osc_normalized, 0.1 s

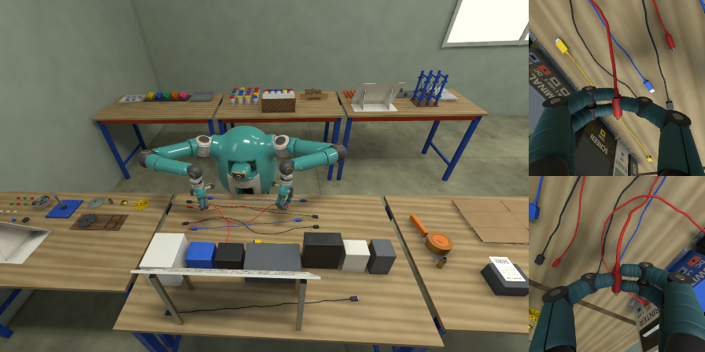R 366 -195 1011, 2 -5 -100, 83 56 -1, 6, tips 0 -12 128, 12 12 130, -12 10 130. L 367 246 1018, 14 -3 -99, -81 57 -13, 5, tips 0 11 129, 12 -10 130, -12 -10 130. Base. Camera 1285 230 1966, -78 -7 -63, -5 100 -4

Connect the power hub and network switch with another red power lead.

[-0.035, -0.041, 0.032, -0.002, 0.004, 0.087, 1.00, 0.000, 0.000, 0.000, 0.000, 0.000, 0.000, 0.000, 0.000, 0.000, -0.036, -0.140, 0.035, -0.022, -0.016, -0.092, 0.99, 0.000, 0.000, 0.000, 0.000, 0.000, 0.000, 0.000, 0.000, 0.000, 0.000, 0.000, 0.000]
